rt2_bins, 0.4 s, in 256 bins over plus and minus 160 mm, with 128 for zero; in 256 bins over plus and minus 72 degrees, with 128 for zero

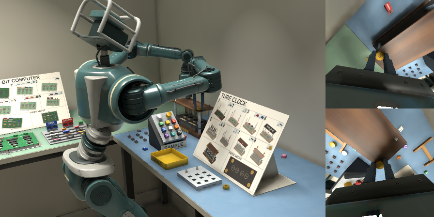R 477 16 954, 0 0 -100, 82 -57 0, 22. L 548 223 954, -1 0 -100, -78 -63 0, 22. Base. Camera -531 -1579 1512, 44 85 -28, 88 -47 -5

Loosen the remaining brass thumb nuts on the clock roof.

0 128 128 128 128 128 45 181 127 128 128 127 129 45 169 128 128 128
